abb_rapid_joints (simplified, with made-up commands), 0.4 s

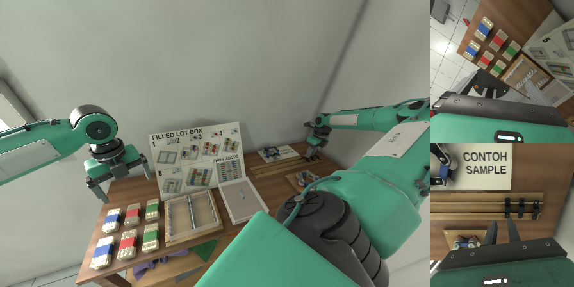R joints 42 112 -81 72 120 -63 -30, 204 -883 69, 0 1 -100, -28 -96 -1, 23. L joints 99 11 -84 98 99 -96 88, 497 -65 235, 0 0 -100, 0 -100 0, 110. Torso joints 541. Base. Camera 118 -64 589, 59 -56 -58, -69 -73 0
T_ROB_R: MoveAbsJ [42.5,112.1,-81.2,71.8,120.3,-62.7,-30.2], v10, fine, tool0;
T_ROB_R: g_MoveTo 22.8;
T_ROB_L: MoveAbsJ [98.5,10.8,-84.2,97.9,99.3,-96.1,88.1], v10, fine, tool0;
T_ROB_L: g_MoveTo 110.0;
Set_torso [540.8];
Set_base [0.0,0.0,0.0];

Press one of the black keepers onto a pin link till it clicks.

T_ROB_R: MoveAbsJ [41.3,107.4,-81.0,65.0,121.1,-62.5,-22.6], v100, fine, tool0;
T_ROB_L: MoveAbsJ [98.5,10.8,-84.2,97.9,99.4,-96.1,88.1], v10, fine, tool0;
